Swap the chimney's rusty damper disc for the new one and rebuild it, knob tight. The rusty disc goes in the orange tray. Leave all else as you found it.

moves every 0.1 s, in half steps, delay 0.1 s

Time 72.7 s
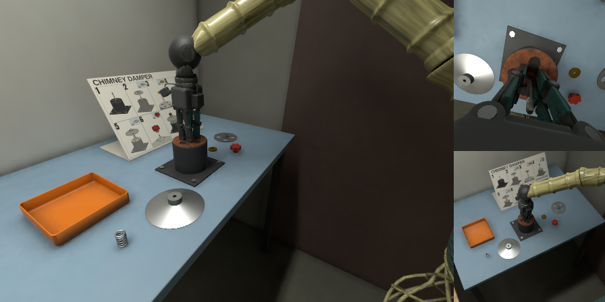C527 R469564403500600500552500585021e571450430

hold
R501472498
R501444498
R501424498
R501420498
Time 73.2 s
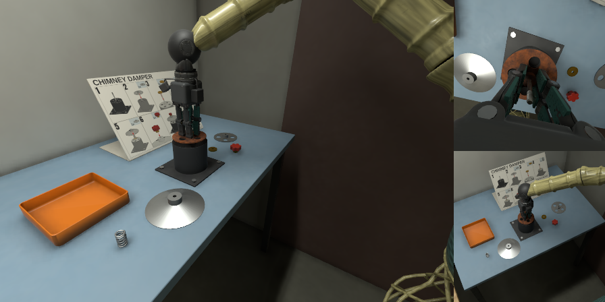C527 R469559403500600500552500585021e573448430

R499420497
R497424497
R486436485
R470448471
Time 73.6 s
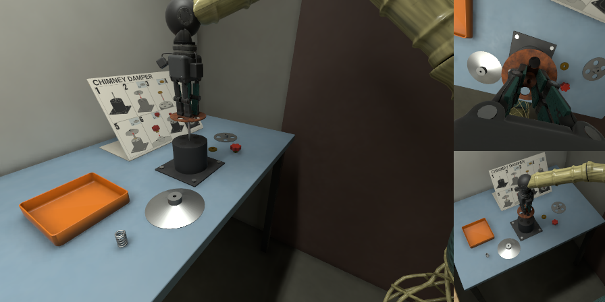C527 R469542403499600500553501585021e578442430

R449468451
R432484438
R426502431e428512436
R426516431e426518436
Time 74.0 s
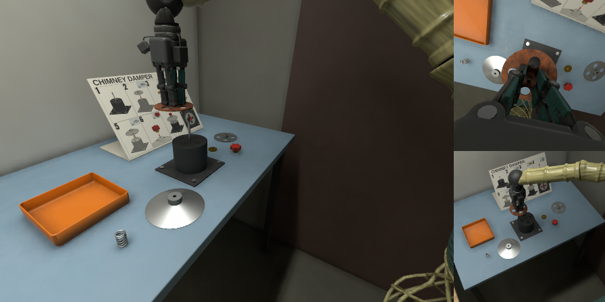C527 R459534393500600500552500585021e570442421

R429528434
R431534435
R432542438
R432546438
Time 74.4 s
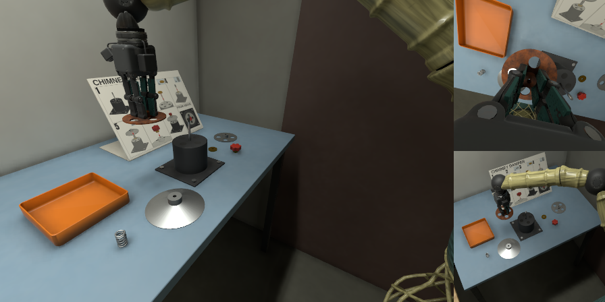C527 R443540379500600500553500585021e554448408

R434550438
R437552441
R437554441
R437554441
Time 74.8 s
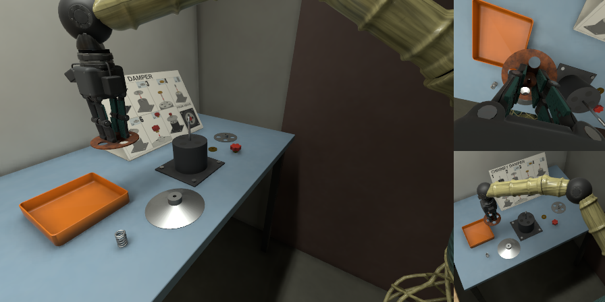C527 R428551366501600500552500585021e539459396

R437554441
R440548446
R450536454
R461524464
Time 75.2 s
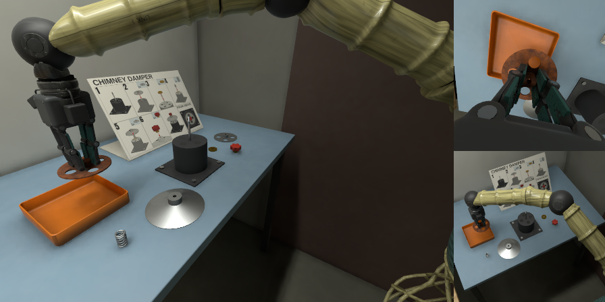C527 R414562353501600500553500585021e527475382

R479510480
hold
R499496502
hold
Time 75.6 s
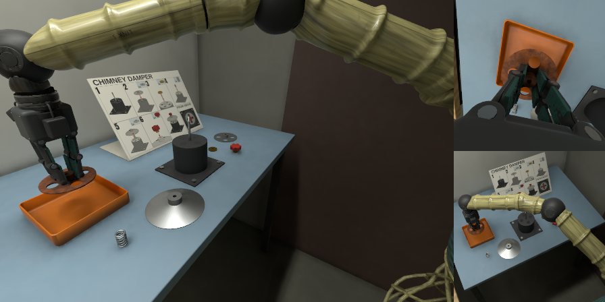C527 R409566348500600500553500585021e523481376

R500502500e500498494
R497520501e496508492
R492538504
R492554506
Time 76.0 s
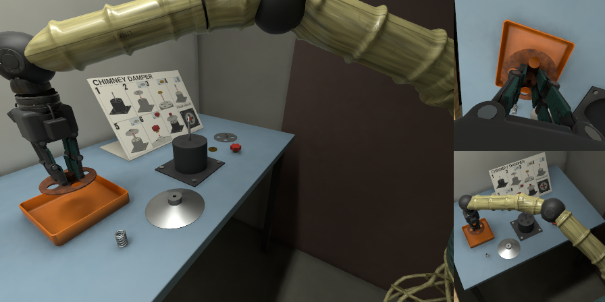C527 R409568348500600500553500585021e522482375

R497564503
R500560500
R502556501
R500544500
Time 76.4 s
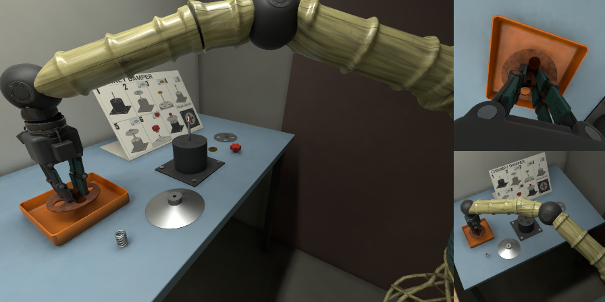C527 R407581349500600500553500585021e520490375

R500534500
R500516500
hold
hold
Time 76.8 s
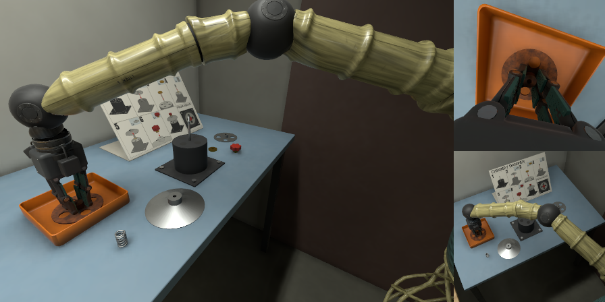C527 R407588349500600500553500585021e519494376

R503502499500500500535
R503500499
hold
hold
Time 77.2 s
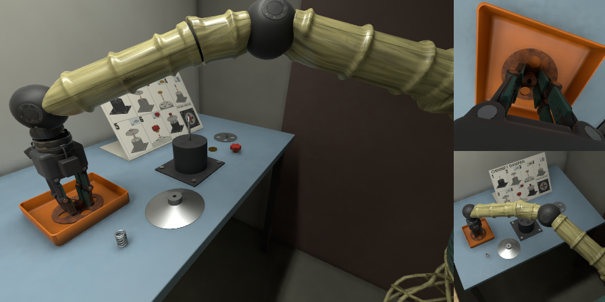C527 R408588349500600500553500585038e519494376

R500498500
hold
hold
hold
R500464500
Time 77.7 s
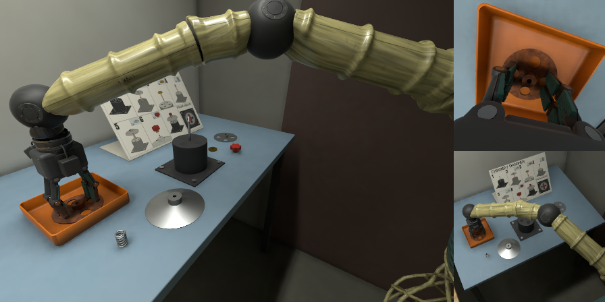C527 R407588349500600500553500585056e519494376

R501428503
R513412517500506500500e523436512
R529422533500514500500e527428526
R536426550500518500500
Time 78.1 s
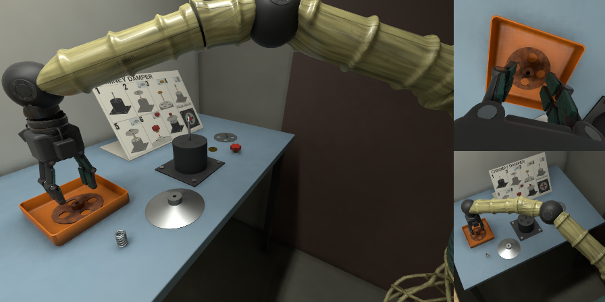C527 R409576351500600500554500584056e521485377

R546428559500518500500
R550430565501518498500
R553434568501518498500
R552440572501520498500
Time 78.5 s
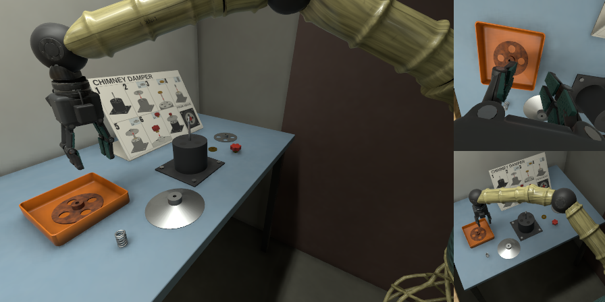C527 R418561363499600500565501576056e531469388

R555446575501520498500
R557450576500518500500
R559454576498518499500e561448552
R560458579499518497500
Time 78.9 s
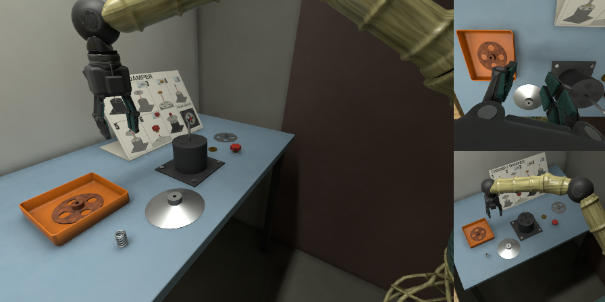C527 R430549379499600500575501566056e544456401

R560462579501518498500
R562468581501518498500
R564474582501518498500
R565480585501518498500
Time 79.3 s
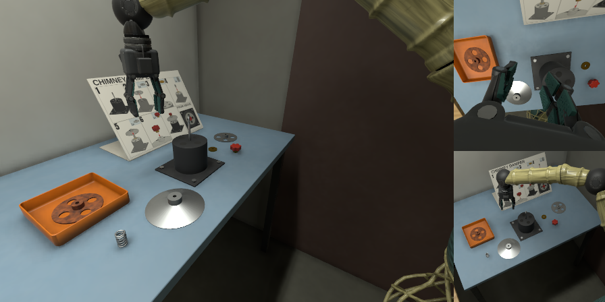C527 R443540396499600500583501555056e557447412

R565484585501518498500
R565490585501520498500e562480543
R565498585501518498500e559482538
R564504582501518498500
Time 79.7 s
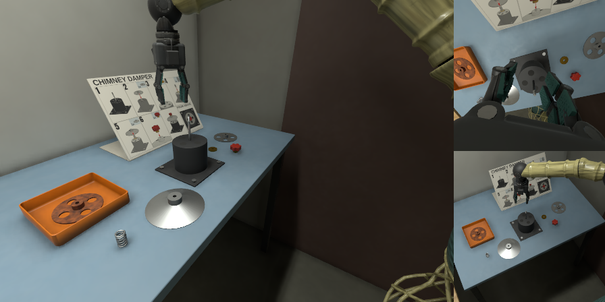C527 R458537414499600500590501543056e572442423

R564508582501518498500
R563516584501518498500
R564522582500518500500
R562530579502518501500
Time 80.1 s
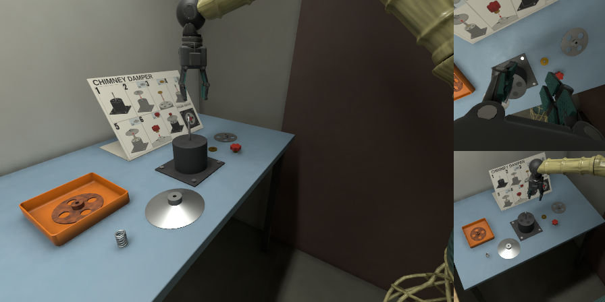C527 R472539433499600500595501530056e585440432

R561536577503518499500
R558544574501518498500
R557552571500518500500
R553560568500518500500e527516528
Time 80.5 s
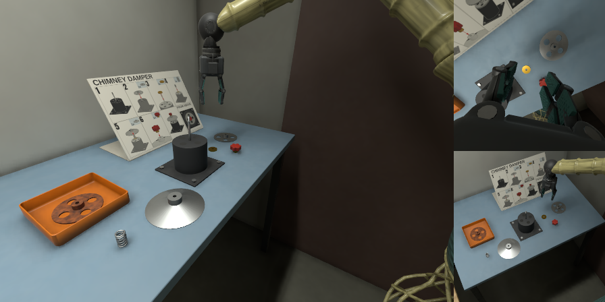C527 R485548450499600500599501517056e596443441

R549566562501518498500e518518523
R542572552503518499500
R536576544502518501500
R524570529500514500500
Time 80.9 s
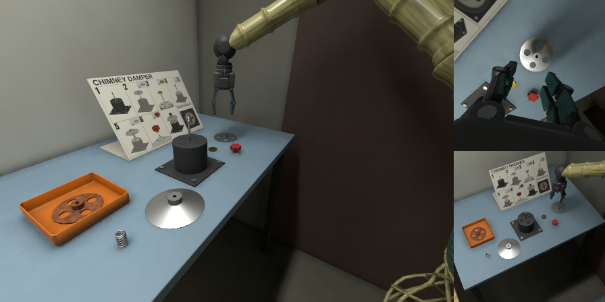C527 R496562463500600500600500503056e601447447

R514558515500510500500
R504532506502506501500
hold
hold
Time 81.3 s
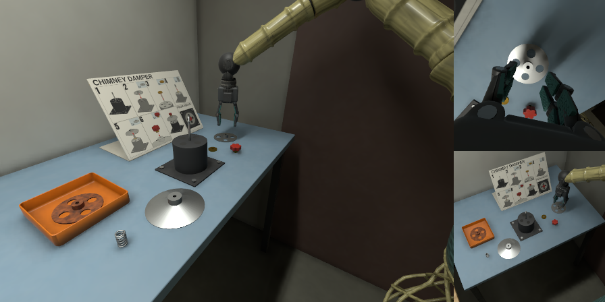C527 R499575468499600500600501494056e599452451

hold
R492530504501494498500
R489556509501490498500
R491560508
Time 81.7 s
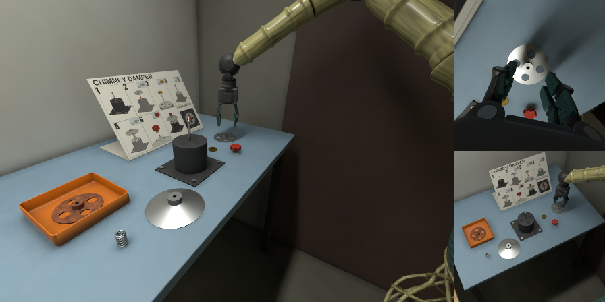C527 R499577468499600500600501496056e598453451

R497544503499498502500
R501530498
R501522496
R501512498
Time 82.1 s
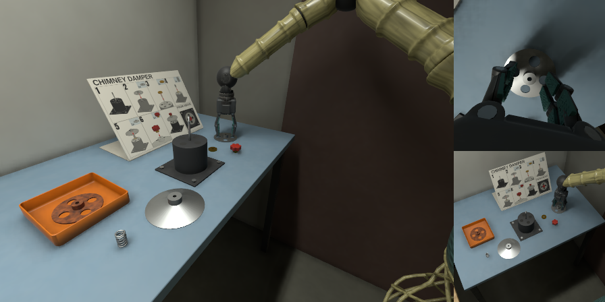C527 R498588470500600500600500499056e593459453

R500504500
hold
hold
R501498498500500500460
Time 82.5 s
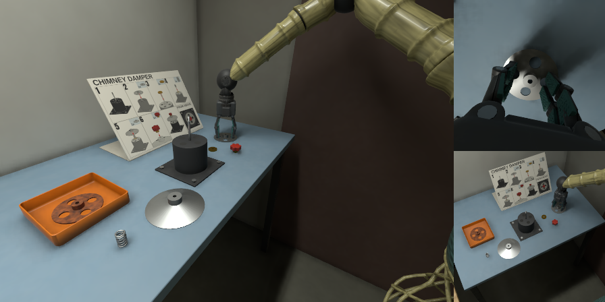C527 R498589470499600500600501499056e593460453

R501498498500500500460
R501498498500500500460
R501498498500500500479
hold
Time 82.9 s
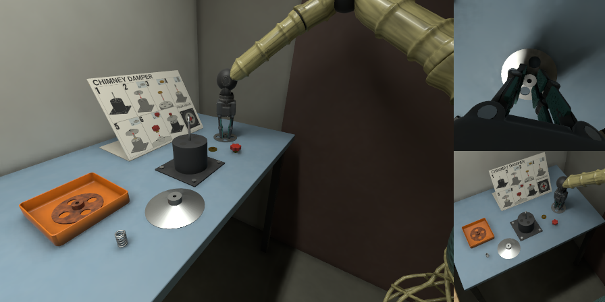C527 R498589469500600500600500499022e593460453

hold
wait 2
R500486500
R499470497500498500500
R496440482500488500500e516470489
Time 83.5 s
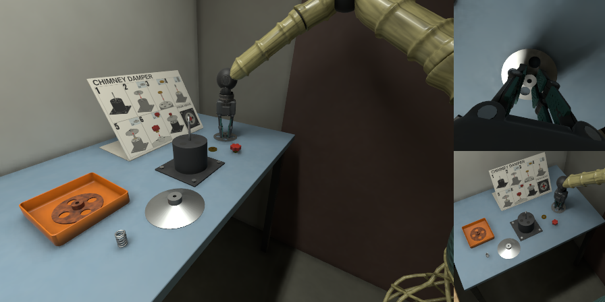C527 R498588470500600500600500499021e593460453

R490414465500476500500
R485402451500470500500
R481406443500468500500
R479412436501468498500
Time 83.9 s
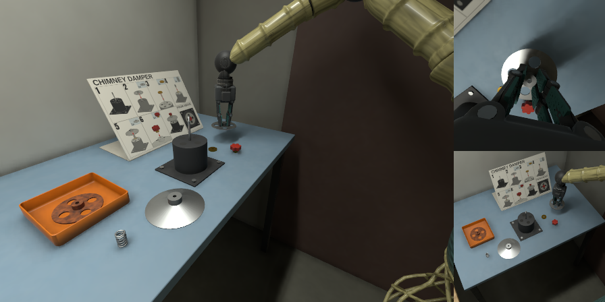C527 R495570462499600500599501517021e598453451

R476414431501468498500
R476418427500468500500
R475422422500468500500
R474430418500468500500
